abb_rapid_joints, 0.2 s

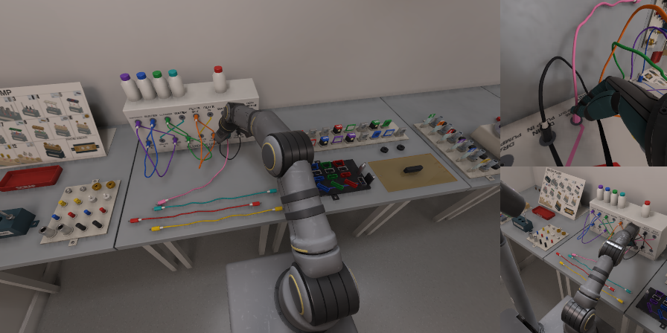R joints -3 53 13 63 7 37 -120, 669 134 75, 68 -24 -69, -20 85 -49, 0, tips 19 33 105, 14 45 106, 6 37 54. Torso joints 568. Base. Head -10 51. Camera 12 146 675, 62 -11 -78, -17 -98 0
MoveAbsJ [-3.2,52.7,12.9,62.9,7.2,36.9,-120.0], vmax, fine, tool0;
g_MoveTo 0.0;
Set_thumb [18.5,32.6,104.9];
Set_index [14.0,45.1,106.0];
Set_middle [5.6,36.9,54.4];
Set_torso [568.4];
Set_base [0.0,0.0,0.0];
Set_head [-10.0,50.9];

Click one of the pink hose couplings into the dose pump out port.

MoveAbsJ [-3.1,51.7,13.2,65.2,7.3,35.1,-120.2], vmax, fine, tool0;
g_MoveTo 0.6;
Set_thumb [13.3,40.9,102.2];
Set_index [15.6,34.0,101.9];
Set_base [0.2,0.0,0.0];
